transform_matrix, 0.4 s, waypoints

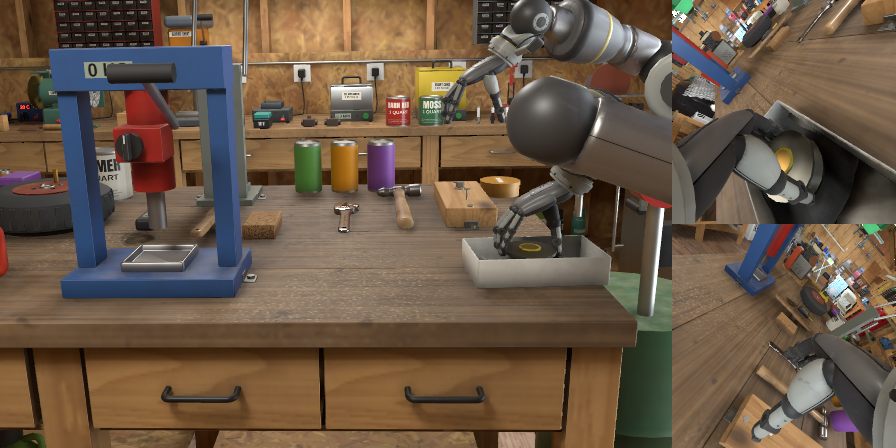R 555 -390 219, 0 0 -100, 100 0 0, 81, tips 13 -10 103, 18 89 104, 3 90 105, -11 90 102, -24 88 86. L 500 -145 42, 0 0 -100, -98 20 0, 71, tips 15 3 105, 17 -82 106, 3 -81 105, -10 -79 103, -23 -80 90. Camera 755 914 368, 5 -96 -26, -100 -4 -2
right matrix: -0.001 1.000 -0.002 0.555 1.000 0.001 -0.002 -0.390 -0.002 -0.002 -1.000 0.219; gripper: 0.081; thumb: 0.013 -0.010 0.103; index: 0.018 0.089 0.104; middle: 0.003 0.090 0.105; ring: -0.011 0.090 0.102; little: -0.024 0.088 0.086
left matrix: -0.196 -0.981 0.000 0.500 -0.981 0.196 -0.005 -0.145 0.005 -0.001 -1.000 0.042; gripper: 0.071; thumb: 0.015 0.003 0.105; index: 0.017 -0.082 0.106; middle: 0.003 -0.081 0.105; ring: -0.010 -0.079 0.103; little: -0.023 -0.080 0.090

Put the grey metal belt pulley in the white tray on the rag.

right matrix: -0.002 1.000 -0.001 0.555 1.000 0.002 -0.002 -0.390 -0.002 -0.001 -1.000 0.219
left matrix: -0.196 -0.981 -0.001 0.500 -0.981 0.196 -0.003 -0.145 0.004 0.000 -1.000 0.041; gripper: 0.073; thumb: 0.015 0.004 0.105; index: 0.017 -0.083 0.106; middle: 0.003 -0.082 0.105; ring: -0.010 -0.081 0.102; little: -0.023 -0.081 0.090
